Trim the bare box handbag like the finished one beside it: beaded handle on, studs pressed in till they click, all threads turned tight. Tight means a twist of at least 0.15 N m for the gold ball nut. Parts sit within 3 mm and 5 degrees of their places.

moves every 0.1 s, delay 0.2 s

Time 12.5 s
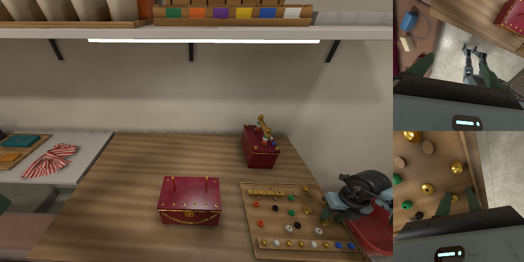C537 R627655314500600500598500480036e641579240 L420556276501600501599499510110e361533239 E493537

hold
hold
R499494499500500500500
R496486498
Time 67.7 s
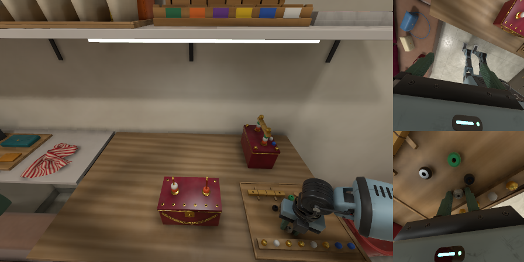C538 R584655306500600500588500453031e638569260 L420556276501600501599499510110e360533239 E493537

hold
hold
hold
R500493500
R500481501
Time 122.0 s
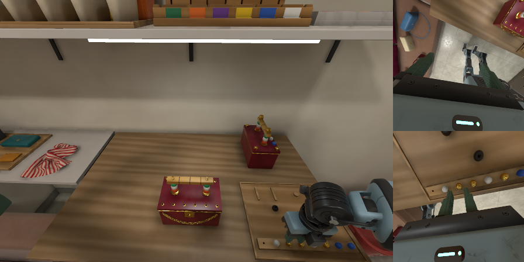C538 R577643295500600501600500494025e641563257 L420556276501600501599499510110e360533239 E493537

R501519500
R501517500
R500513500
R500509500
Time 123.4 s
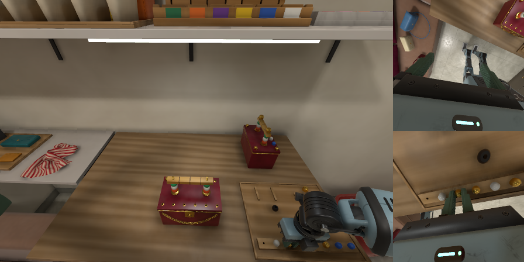C538 R578653295500600501600500494015e639567258 L420556276501600501599499510110e360533239 E493537

R495472504
R487468508e497492510
R479467515
R472468521
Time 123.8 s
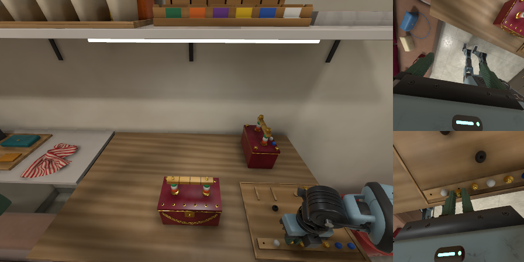C537 R576644296500600501600500494015e639564259 L420556276501600501599499510110e360533239 E493537

R467470524
R464471525
R464472525
R464473525
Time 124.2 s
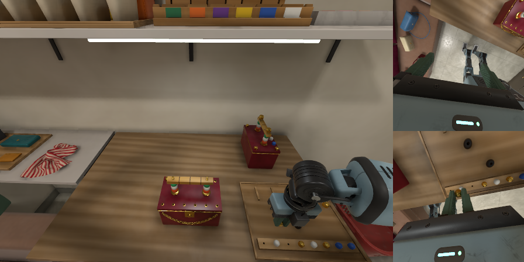C538 R563629305500600500600500494015e631564274 L420556276500600501599499510110e360533239 E493537

R464473525e468493534
R464474526e466489533
R463476527e464492530
R462479527e462494528
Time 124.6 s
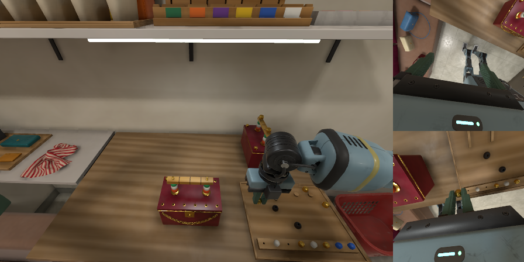C538 R547617317500600500600500494015e618562289 L420556276500600501599499510110e360533239 E493537

R462483527
R463491526
R467500523
R474512518
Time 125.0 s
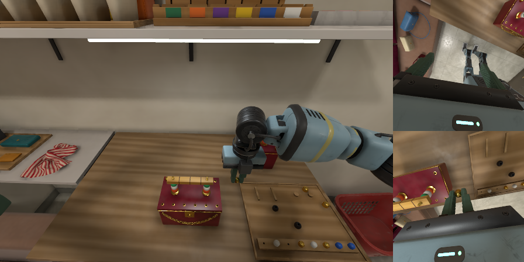C538 R531608328499600500600501494015e601559301 L420556276500600501599500510110e361533239 E493537

R482520513
R490523507
R496520503
R499515501
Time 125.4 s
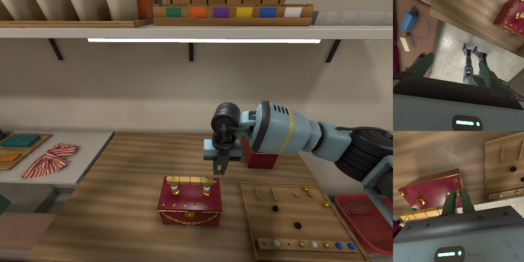C538 R520614336499600500600501494015e591563304 L420556276500600501599499510110e361533239 E493537

R500509500
hold
hold
hold
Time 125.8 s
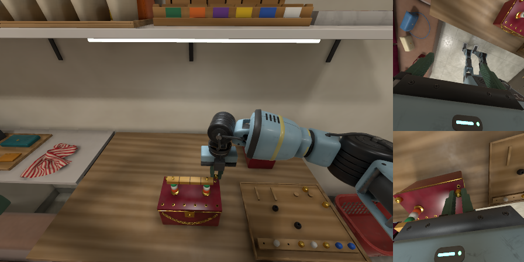C538 R520619336499600500600501494015e591565304 L420556276501600501599499510110e360533239 E493537

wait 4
R500504501
R501508502
R501508502500499499500
R500507502
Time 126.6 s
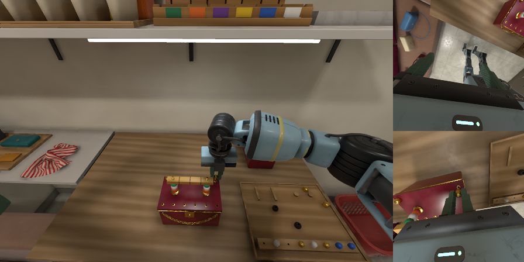C538 R520621337499600500600501494015e591566304 L420556276501600501599499510110e360533239 E493537

R499506501
R500506500
R500505500
R500504500
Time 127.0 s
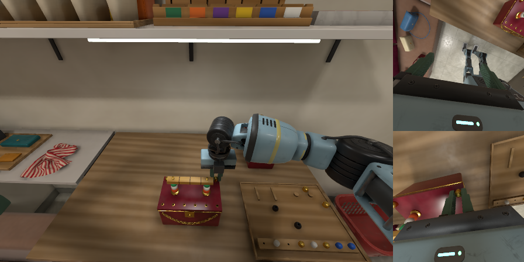C538 R520624337500600500600500495015e590567304 L420556276501600501599499510110e361533239 E493537

hold
hold
hold
R500500500500500500510
R500500500500500500509
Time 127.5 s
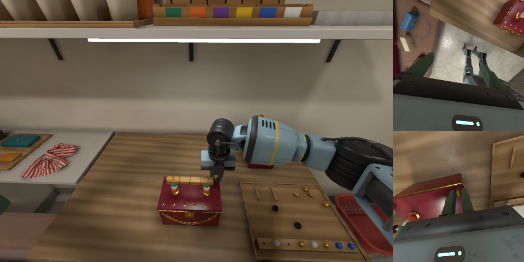C538 R520625337500600500600500495015e590567304 L420556276501600501599499510110e360533239 E493537

hold
hold
R500498500
R500494500
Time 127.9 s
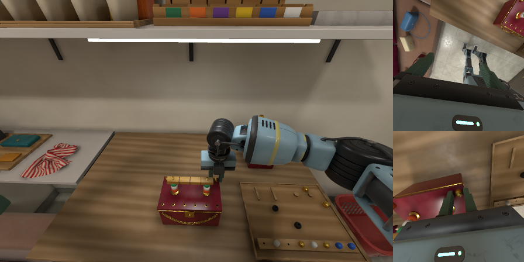C538 R520625337500600500600500495024e590567304 L420556276501600501599499510110e360533239 E493537

R500491500
R500491500
R500494500
hold
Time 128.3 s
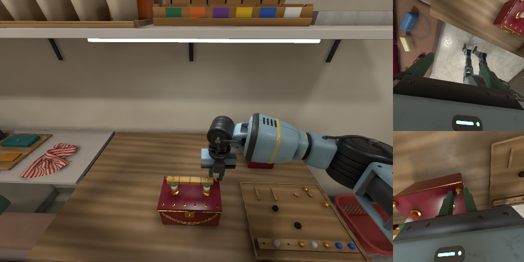C538 R520622337500600500600500495024e590566304 L420556276501600501599499510110e360533239 E493537

hold
hold
R500500500500500500476
hold
hold
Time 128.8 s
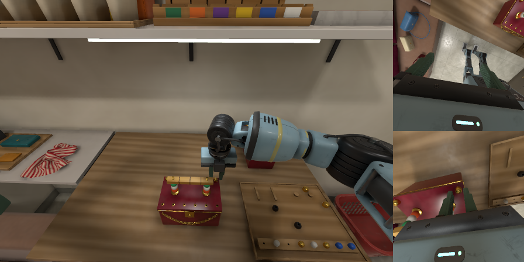C538 R520621337500600500600500495023e590566304 L420556276501600501599499510110e360533239 E493537

hold
R500502500
R500505500
R500507500
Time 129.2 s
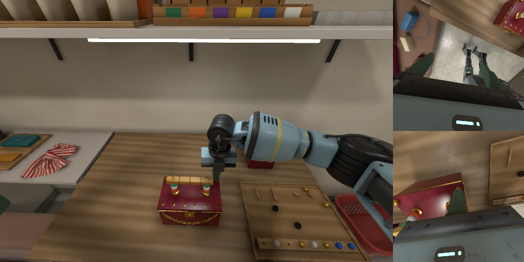C538 R520621337500600500600500495000e590566304 L420556276501600501599499510110e360533239 E493537

R500507500
R500510499
R500512499
R500513499
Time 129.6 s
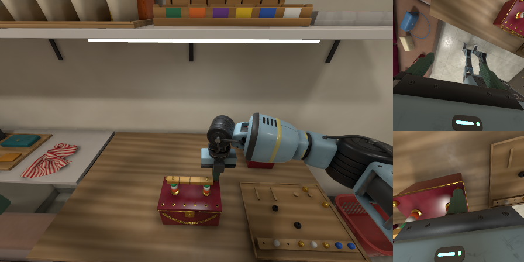C537 R520622338500600501600500495000e590567304 L420556276501600501599499510110e360533239 E493537

hold
R500510500
R500506500
R500502500
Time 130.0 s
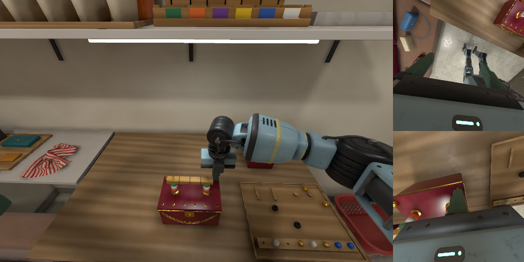C537 R520623338500600501600500495000e590567305 L420556276501600501599499510110e360533239 E493537

R500498500
R500496500
R500496500
hold
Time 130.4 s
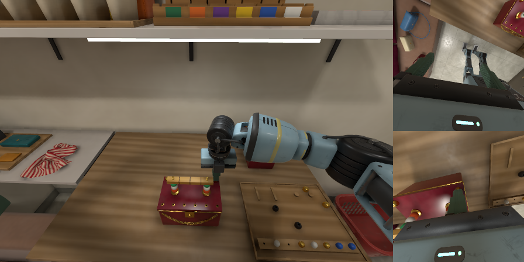C538 R520622337500600500600500495000e590566304 L420556276501600501599499510110e360533239 E493537

hold
hold
R501486500500500500525
R502472499
R507465496
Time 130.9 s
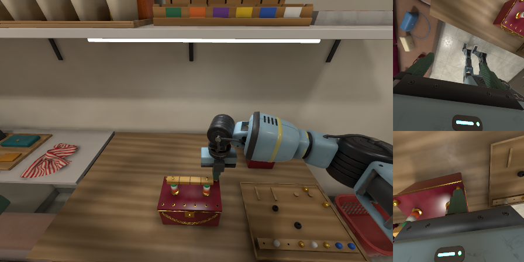C538 R520621337500600500600500495000e591565304 L420556276501600501599499510110e360533239 E493537

R514467491
R523476486
R530489482
R537502477
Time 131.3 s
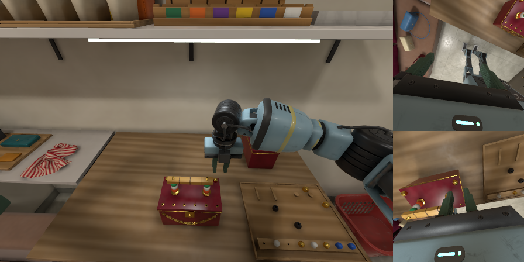C538 R525606334500600501600500495025e597559302 L420556276501600501599499510110e361533239 E493537

R542511474
R543518473
R542523473
R541526474
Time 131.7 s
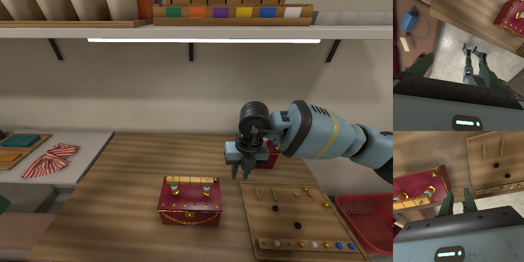C538 R541608324500600501600500495025e615560292 L420556276501600501599499510110e360533239 E493537

R541527475
R540527475
R540526475
R540527475
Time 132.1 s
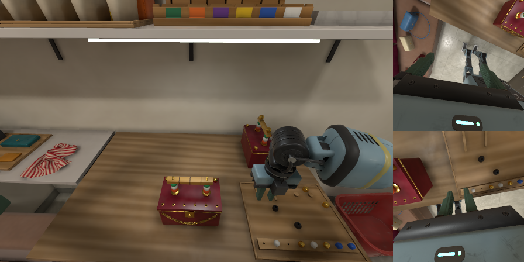C538 R560620312500600501600500495025e631563275 L420556276501600501599499510110e360533239 E493537

R539527476
R536525477
R532523480
R525520484
